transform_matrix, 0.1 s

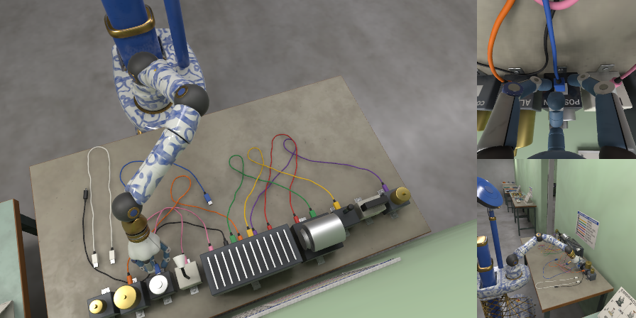R 699 -145 43, 56 -3 -83, 46 84 28, 28, tips 0 -17 141, 25 15 147, 18 -11 95. Base. Camera 862 32 1086, -37 15 -92, 34 94 2
matrix: -0.691 0.462 0.556 0.699 0.540 0.841 -0.028 -0.145 -0.480 0.281 -0.831 0.043; gripper: 0.028; thumb: 0.000 -0.017 0.141; index: 0.025 0.015 0.147; middle: 0.018 -0.011 0.095
base: 0.000 0.000 0.000

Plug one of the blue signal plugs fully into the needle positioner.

matrix: -0.703 0.443 0.556 0.691 0.525 0.851 -0.016 -0.144 -0.480 0.281 -0.831 0.043
